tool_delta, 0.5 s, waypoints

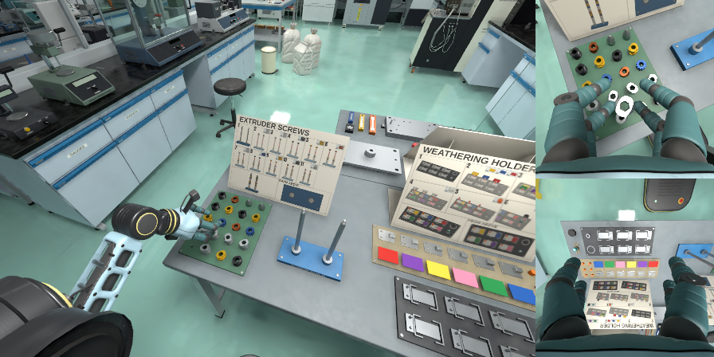R 502 255 73, 0 100 0, -95 0 32, 112, tips 19 -66 131, 19 66 131, -19 66 131, -19 -66 131. L -172 551 352, 43 77 47, 73 0 -68, 37, tips 19 27 131, 19 -26 131, -19 -21 133, -19 20 133. Base. Head 19 46. Camera 687, 0 72 70, 100 0 0

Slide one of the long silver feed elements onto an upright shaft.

R500500500 L650634484466501540501t500500500i500499500m500510497r500490497 B500500500
